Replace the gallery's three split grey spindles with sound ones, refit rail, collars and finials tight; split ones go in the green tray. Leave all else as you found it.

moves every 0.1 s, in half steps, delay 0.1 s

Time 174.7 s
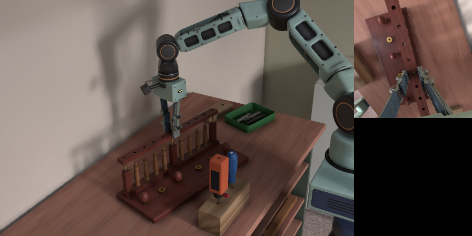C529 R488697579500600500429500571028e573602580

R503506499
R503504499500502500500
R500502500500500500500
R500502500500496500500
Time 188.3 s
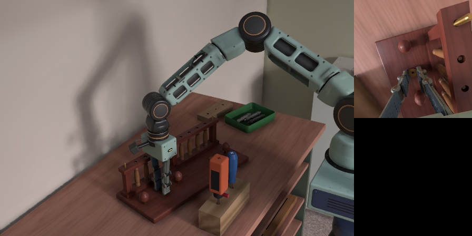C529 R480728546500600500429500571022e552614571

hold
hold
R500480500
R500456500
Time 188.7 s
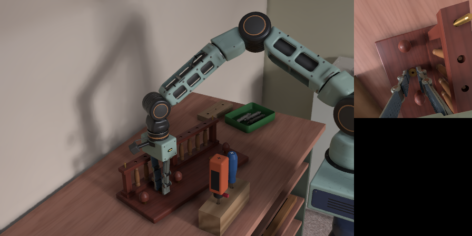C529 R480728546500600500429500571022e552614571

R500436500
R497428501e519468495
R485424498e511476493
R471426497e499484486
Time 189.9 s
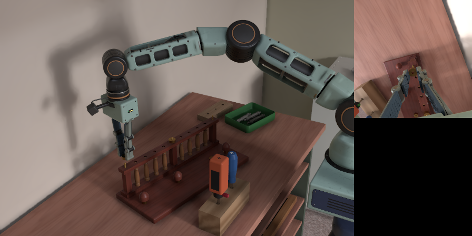C529 R453694544501600500429501571022e541615556

hold
hold
R499510497
R500520496
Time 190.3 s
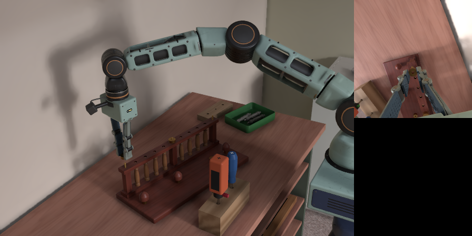C529 R453694544500600500429500571022e540616555

R500522496
R500518500
R500516500
R500514500
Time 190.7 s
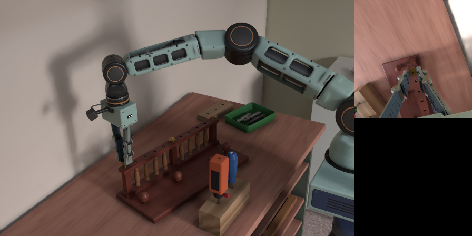C529 R453698544500600500429500571022e540617556

hold
hold
hold
R500510500
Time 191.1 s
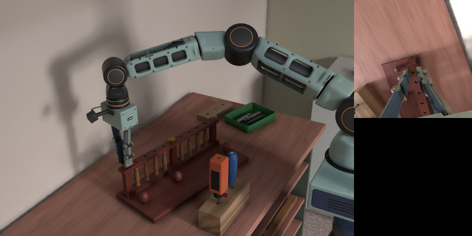C529 R453699544500600500429500571022e539618556

R500520500500500500512
R500516500
hold
hold
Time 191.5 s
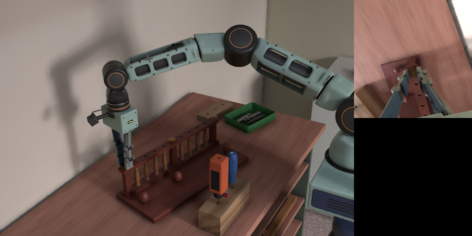C529 R453702544500600500429500571022e539619556

hold
hold
hold
hold
R500476500500508500500
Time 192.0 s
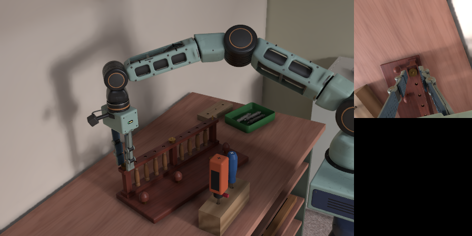C529 R453702544500600500429500571034e539619556

R503452502500520500500
R519444511500532500500
R539454525500542500503e539456525
R564482542500550500500e557452545
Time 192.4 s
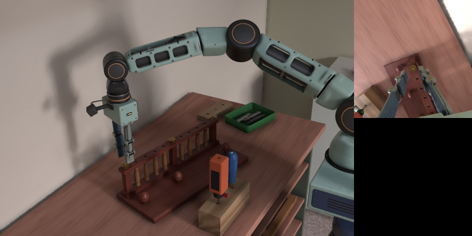C529 R455694545500600500440500580034e542613556

R581510552500552500500
R588522556500552500500
R590524557498552499500
R590524557499552497500
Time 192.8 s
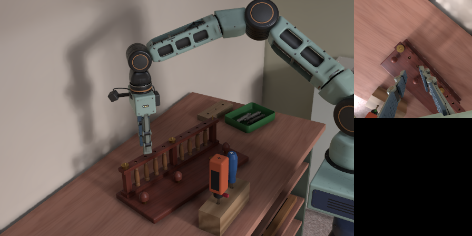C529 R471694555499600501475499597037e556602566

R589524559499554497500e566464527
R588522556498552499500e564468521
R590524557498552499500e562468513
R590524557501552498500e558470508
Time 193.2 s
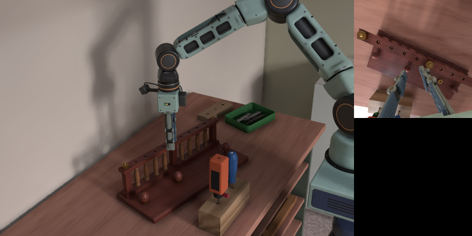C529 R490699568499600500515500599037e571593571

R590524557501552498500
R588524556498552499500
R583528553498550499500
R565538543501538498500
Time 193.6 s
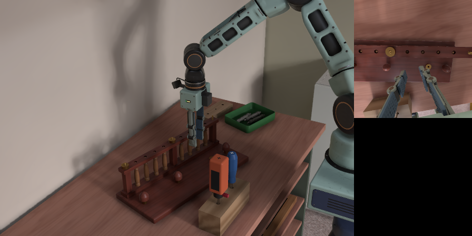C529 R510705580500600500553500585037e584586572

R544550528501526498500
R523552516501514498500
R510544506500506500500
R502526501e495514513
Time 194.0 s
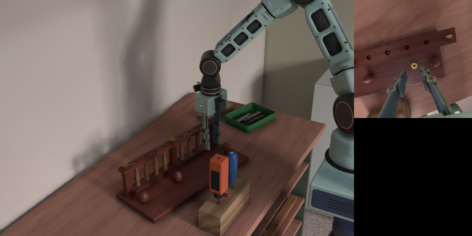C529 R521715587500600500570500571037e586587574

R500508500
hold
hold
R501516503
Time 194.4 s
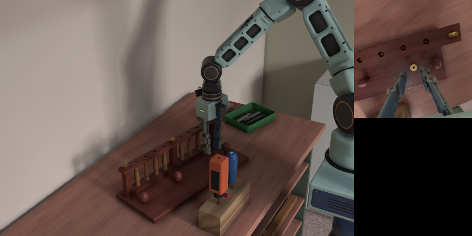C529 R521718588500600500571500570037e586589576

R501532503
R501536503
R500530500
R502524501
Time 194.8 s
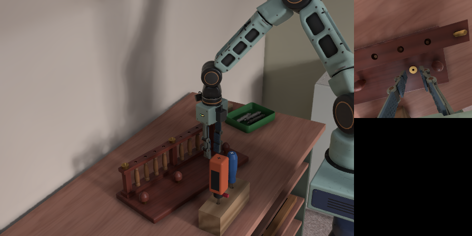C529 R522723588500600500571500570037e584592577

R500520500
R500512500
hold
hold
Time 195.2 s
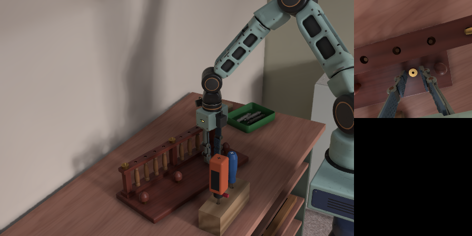C529 R522728588500600500571500570037e582594579

R500500500500500500475
hold
hold
hold
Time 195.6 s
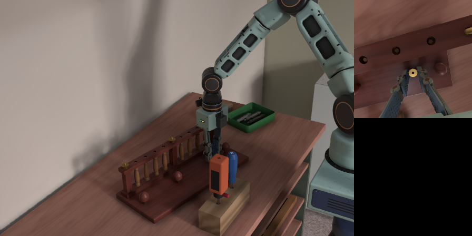C529 R522728588500600500571500570023e582594579

hold
hold
hold
hold
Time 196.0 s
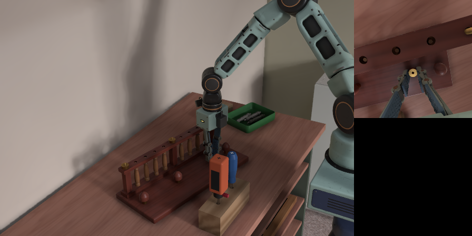C529 R522728588500600500571500570022e582594579

R500476500
R500450500
R502430501500502500500
R501420505500508500500e534466478
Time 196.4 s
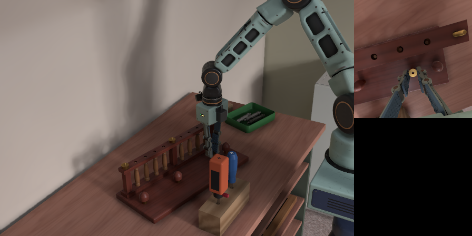C529 R522721588500600500571500570022e584591577

R502418517499530497500e529468478
R501424533499556497500
R502444545500576500500
R503464550500590500500
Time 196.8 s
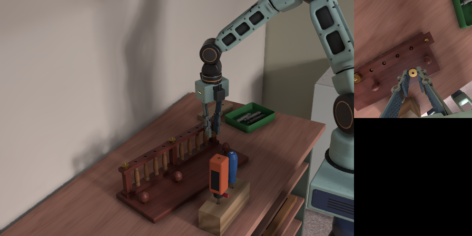C529 R522703593500600500589500546022e590583571

R504474553500596500500
R501476554500596500500e491500495
R503476555501594498500e491504499
R504478553501590498500e489504498
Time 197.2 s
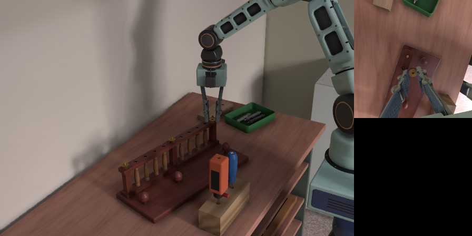C529 R523697605500600499597499475022e588582568

R502482545502576501500
R501486533502558501500
R502492517503532499500
hold
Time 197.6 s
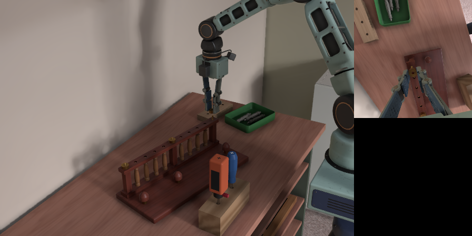C529 R523694614500600499571500430022e586582568

R500500500
hold
R500502500
R499510502
R500518504
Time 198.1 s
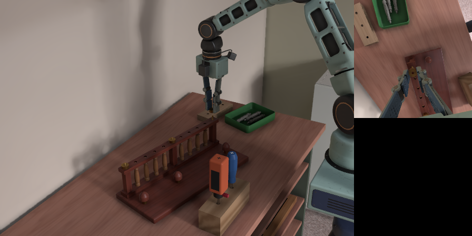C529 R523694614500600500571500429022e586582568

R500520504
R499518502
R500516500
R500514500
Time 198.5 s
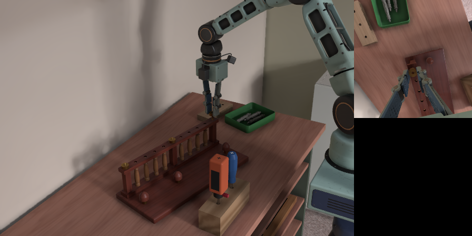C529 R523698615500600500571500429022e584584569

R500508500
hold
R500500500
hold
R500502500
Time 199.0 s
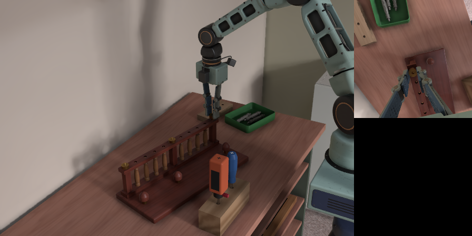C529 R523700615500600500571500429022e584585570

R500510500
R500518500500500500512
R500514500
hold
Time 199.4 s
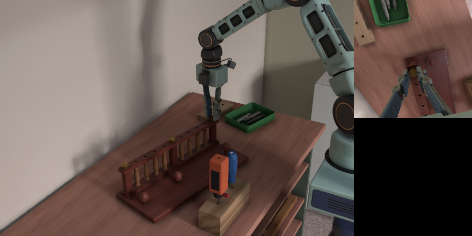C529 R523702615500600500571500429026e583585571

hold
hold
hold
R500478500500476500500
R500454500500448500500
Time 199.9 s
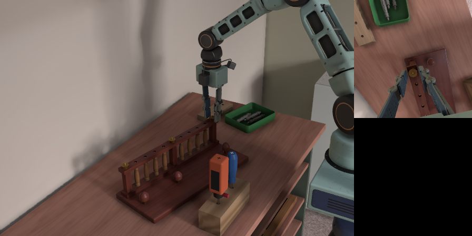C529 R523702615500600500571500429034e583586571

R501442498500426500500e534488501
R502446497497412501506
R505468496498404499500
R508496491500404500500
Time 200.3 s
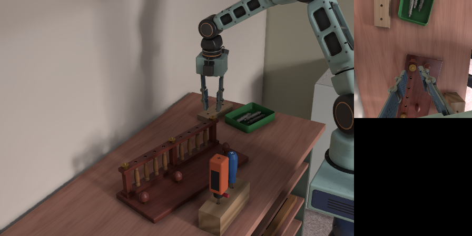C529 R523691614500600500597500475034e590583571

R507508488500402500500
R509508489498402499500e525508521
R509510489498402499500e527512525
R508510491500402500500e527512521
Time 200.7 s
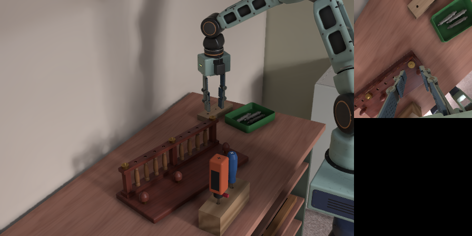C529 R525691612500600500588499547040e595584573

R509508489500402500500
R509508489498404499500
R509508489498402499500
R508510491500402500500e526518522
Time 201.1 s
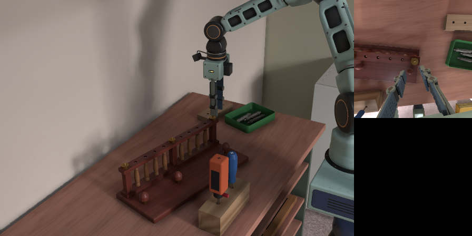C529 R527693610500600500533499594040e600586577

R509508489500404500500e527520525
R509508489498402499500e525520524
R506508490498404499500e525520521
R508510491500404500500e525524521
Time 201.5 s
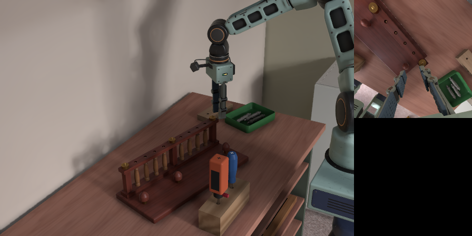C529 R529695607500600500459500591040e606590582

R509510489500402500500e526526522
R509508489500402500500e525526521
R509508489500402500500e524526523
R509508489498402499500e522528522
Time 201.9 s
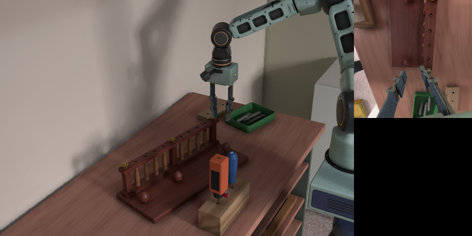C529 R531697605500600501408500540040e611595587

R509508489498402499500e520530521
R507510488500404500500e520532521
R508512491500404500500
R508520491500406500500
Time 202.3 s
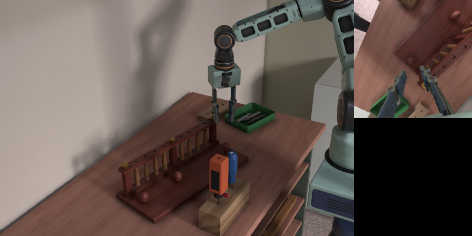C529 R533699602500600500406500467040e616602592

R507538492500426500500
R504554493500448500500e501542522
R502556497500474500500
R500548500500492500500
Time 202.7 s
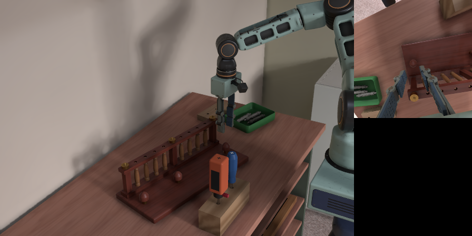C529 R534707601500600500438500421040e618610596

R500528500
hold
hold
hold
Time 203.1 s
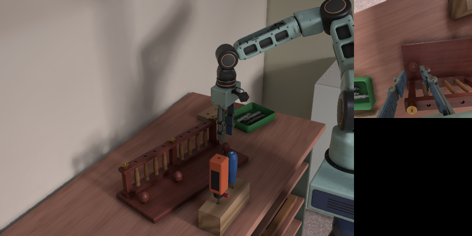C529 R534714600500600500441500419040e617613598

R500522500
R501544498
R500550496
R499546497e493528512
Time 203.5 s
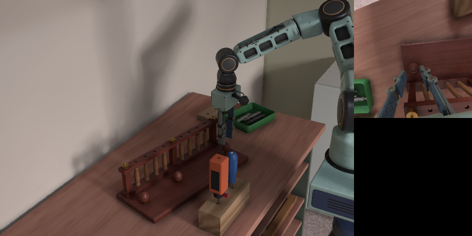C529 R534718600500600500441500419040e616615599

R501536498
R502528501
R500514500
R498504499
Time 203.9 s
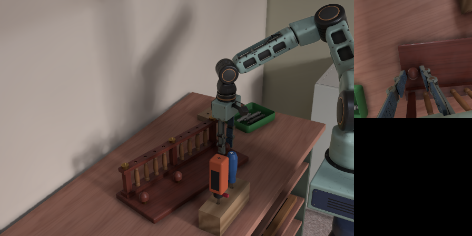C529 R534727600500600500441500419040e615620601

hold
R500500500500500500477
hold
hold
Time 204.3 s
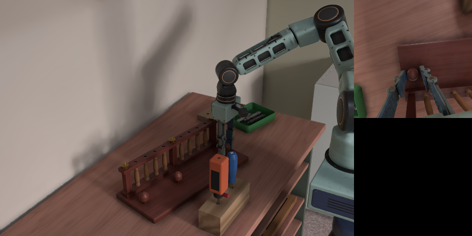C529 R534727600500600500441500419036e614620601

hold
hold
hold
hold
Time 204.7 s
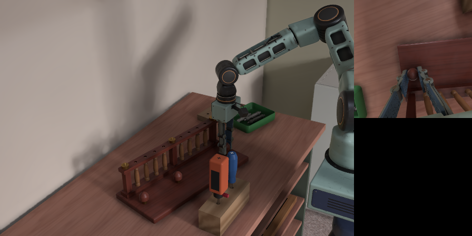C529 R534727600500600500441500419026e614620601

hold
R500474500
R500448500
R500430500e515468486
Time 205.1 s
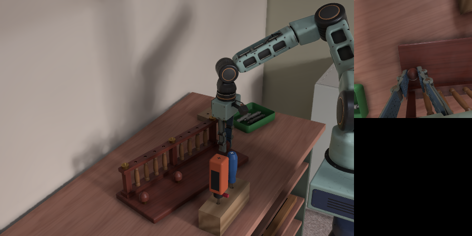C529 R534723600499600500441500419026e615619600

R500420504e516466484
R493416512e506468485
R482418522
R469428542
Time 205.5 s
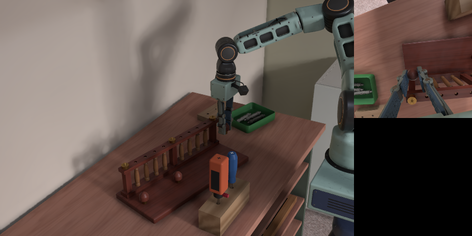C529 R533706602499600500441500419026e618611597

R457436558
R458452556
R469472542
R485488521
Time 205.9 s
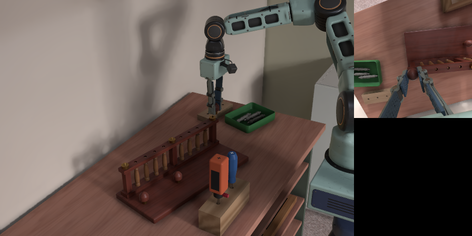C529 R525693613500600499441499419026e611609596

R496496507
hold
hold
R500512500e499512506
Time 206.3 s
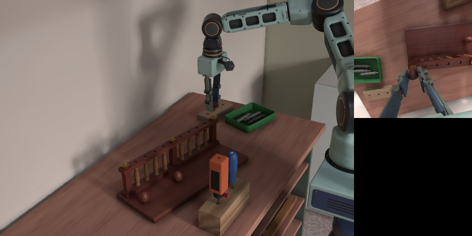C529 R524692614500600500441500419026e609609596

R500522500
R499524502
R498518499
R498514499
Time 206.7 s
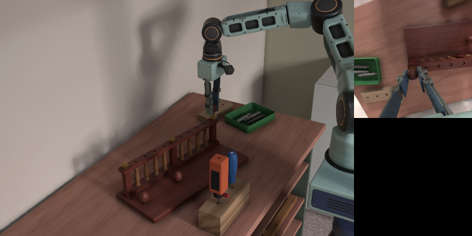C529 R524696615500600500441500419026e609612597

R500510500
R500510500
R500508500
R500504500
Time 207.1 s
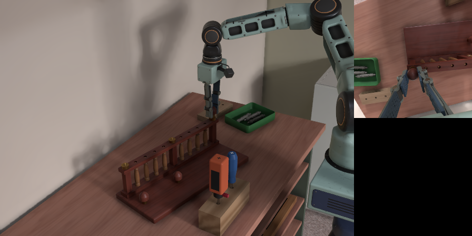C529 R523699614500600500441500419026e609612597

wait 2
R500506500500546500500
R500506500500592500500e493480489
R500506500500610500500
R500506500500612500500
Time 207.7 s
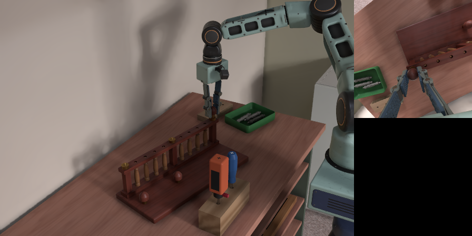C529 R523699615500600500418500443026e608610596

R500506500500612500500e488472484
R500506500500612500500
R498506499500610500500
R498506499500610500500e485476482
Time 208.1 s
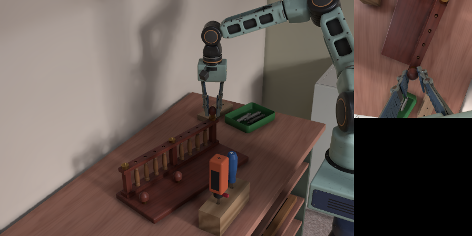C529 R524699615500600500403500524026e605603592

R498506499500612500500
R498506499500610500500
R498506499500612500500e481474477
R497506501500612500500
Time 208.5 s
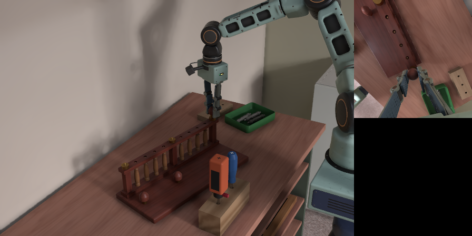C529 R524699615500600500452500588026e601597588

R497506501500612500500e478478478
R497506501500612500500
R497506501500610500500e478480478
R497506501501612498500
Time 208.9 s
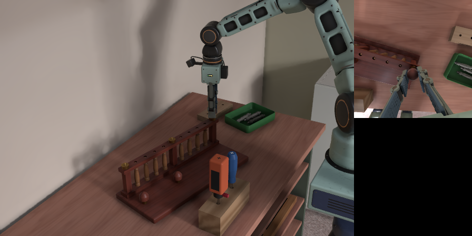C529 R524699614500600500533500594026e597592582

R499506502501612498500e476484477
R499506502501612498500
R499506502501610498500
R499506502501612498500e476488477
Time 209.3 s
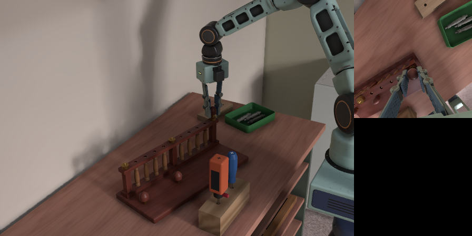C529 R524698614500600499592500539026e592588577

R499506502501612498500
R501506503501610498500
R501506503501610498500
R502506501501612498500e476492481
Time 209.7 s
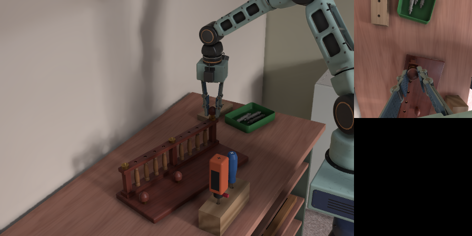C529 R523698614499600499590500457026e587585572

R502506501499612497500
R502506501499612497500
R502506501499610497500
R502506501499604497500e480498483
